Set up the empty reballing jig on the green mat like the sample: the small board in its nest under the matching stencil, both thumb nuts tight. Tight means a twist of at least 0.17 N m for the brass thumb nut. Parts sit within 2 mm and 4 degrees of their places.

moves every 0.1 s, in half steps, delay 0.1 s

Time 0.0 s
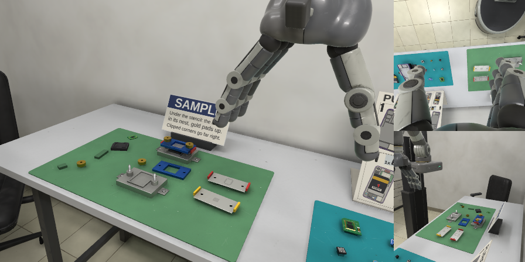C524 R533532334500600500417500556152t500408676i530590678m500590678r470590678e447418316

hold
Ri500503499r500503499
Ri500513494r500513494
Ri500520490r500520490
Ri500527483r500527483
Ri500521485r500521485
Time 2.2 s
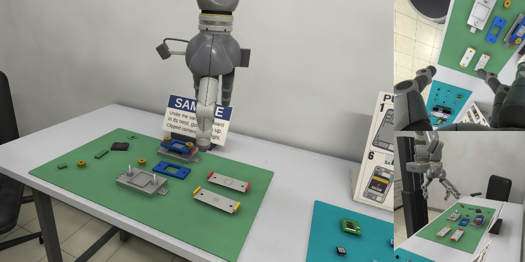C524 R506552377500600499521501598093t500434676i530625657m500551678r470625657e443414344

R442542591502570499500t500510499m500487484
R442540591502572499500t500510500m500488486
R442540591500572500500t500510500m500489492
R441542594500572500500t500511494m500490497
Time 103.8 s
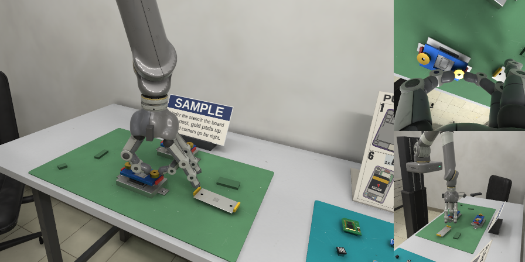C524 R478594395500600500597500476017t500478658i530605672m500518660r470603673e443434381

R499502498500604500500i500496502r500496502
R499502498500606500500i500496502r500495502e479506529
R497502499500606500500i500496502r500495502
R497502499500606500500
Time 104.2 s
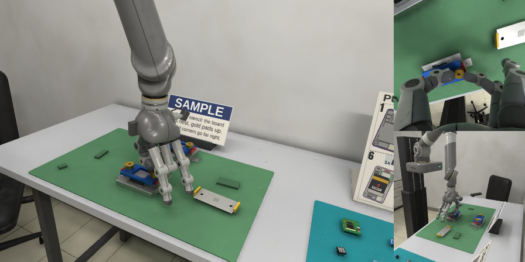C524 R478594395500600501548501412017t500478658i530600674m500518660r470596675e438435388

R497502499498606501500i500497501
R497502499498606501500
R497502499499604498500i500497501
R497502499500606500500
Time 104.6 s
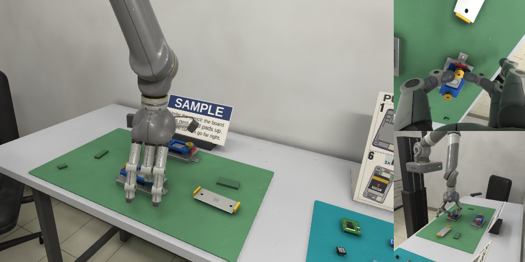C524 R478594395500600500468500405017t500478658i530596676m500518660r470595676e430439398

R497502499500598500500e469522536
R498502501498558501500
R498502501500518500500
R498502501500502500500
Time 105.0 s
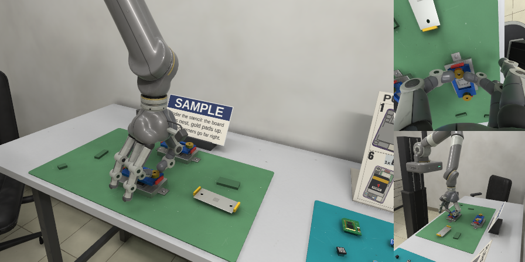C524 R478594395500600500428500431017t500478658i530595676m500518660r470595676e426442403

hold
hold
hold
hold
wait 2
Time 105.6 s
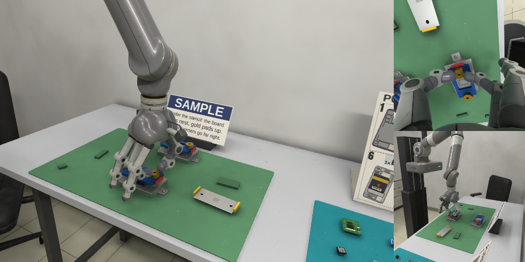C524 R478594395500600500428500431017t500478658i530595676m500518660r470595676e425442403

R498502501500496500500t500504498m500494498
R498502501500492500500t500501500m500499500
R498502501500482500500t500498500m500501500
R498502501500466500500t500497500m500503500
R500502500500436500500
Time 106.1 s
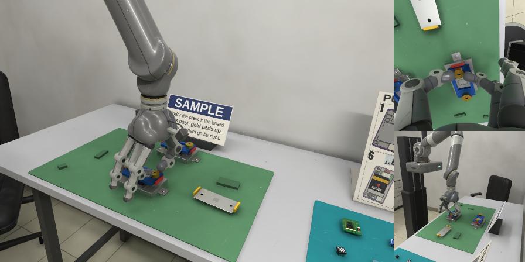C524 R478594395500600500435500424018t500477658i530595676m500519660r470595676e427441402

R501502497500408500500
R502500499500396500500i500510495r500510495
R502498499500394500500t500500499i500517491r500516491
R501498502500396500500i500517490r500516491
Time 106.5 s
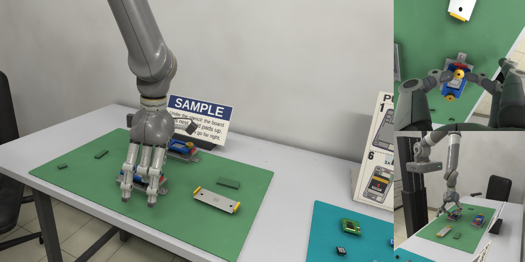C524 R478595395500600500489500401022t500475658i530597675m500521660r470597675e432438396

R500500500500396500500t500501500i500515489r500514491
R500500500501396502500i500512491r500511492
R501498502501396502500i500509493r500510492
R503500501500398500500i500506496r500507494
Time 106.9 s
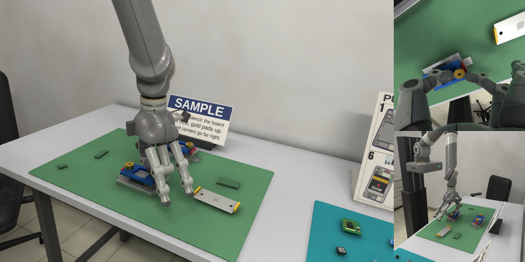C524 R478595395500600500573500431022t500476658i530620661m500521660r470618662e440435385

R500500500500398500500r500505496
R500500500500396500500i500501499
R500500500500404500500i500501499
R500500500500442500500i500503497
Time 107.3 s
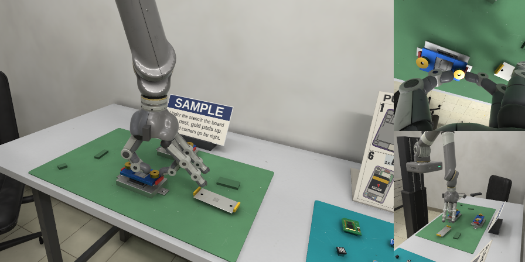C524 R478595395500600500600500505022t500476658i530622659m500521660r470624657e445434379

hold
hold
hold
Rt500504500i500502498m500496500
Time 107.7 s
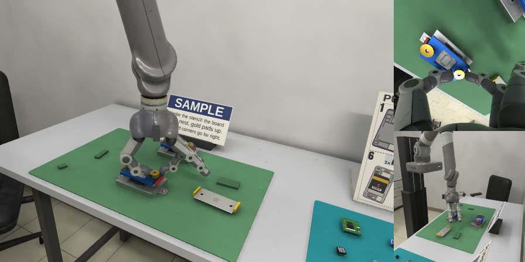C524 R478595395500600500598500521022t500476658i530622659m500521660r470624657e446434378

R500500500500504500500t500505500m500495500
R500500500500506500500t500505500m500495500
R500500500500508500500t500502498m500496497r500499501
R500500500500516500500i500501499m500495497r500496503
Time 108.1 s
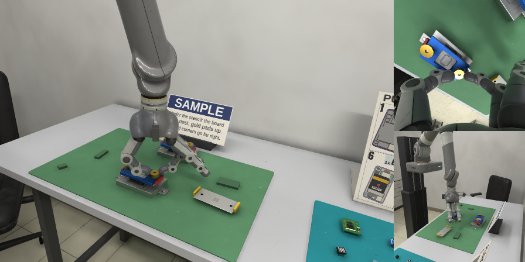C524 R478595395500600500598500518017t500479659i530621660m500519661r470624657e445434378

R500502500500530500500r500495505
R500502500500554500500t500503498i500499500m500495498r500495504
R499500498500578500500r500496504
R499500498500588500500t500504498i500501499m500494498r500499501e485504520
